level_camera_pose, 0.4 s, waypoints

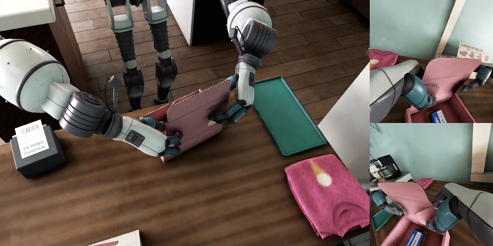R -3 679 408, 52 67 53, 67 6 -74, 12, tips 20 37 154, 30 70 155, 6 70 154. L 113 682 484, -70 67 -25, -39 -6 92, 11, tips 20 -40 153, 30 -71 154, 6 -71 153. Base. Camera 835, 4 84 55, 100 -4 0
R499670352552567553567506426012t500500500i500500500m500500500 L528670371430567475461494592011t500500500i500500500m500500500 B500500500

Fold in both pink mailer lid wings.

R497670352552567553572499431037t501489500i500518499m500515500 L530670373430567475467501594039t501514500i500482500m500484501
